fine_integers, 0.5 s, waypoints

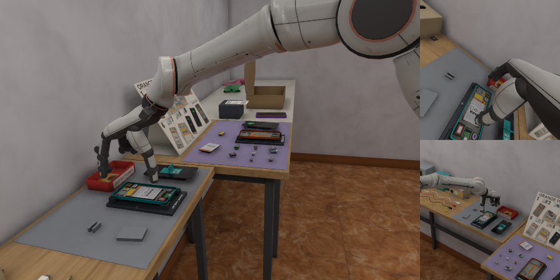R 809 80 80, 7 0 -100, 90 43 7, 123, tips 21 -5 176, 33 137 180, 9 140 178, -14 57 94, -30 56 84. Camera 199 419 409, 63 -69 -35, -75 -66 -5
80893,7971,7959,16504,25998,634,12254,2150,-547,17641,3350,13690,17998,914,13984,17767,-1447,5669,9380,-3022,5600,8417

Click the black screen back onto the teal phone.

80994,5747,9406,15290,24255,2531,8358,2150,1763,17656,3375,12070,17827,911,11676,17766,-1462,5681,9406,-2983,5597,8410
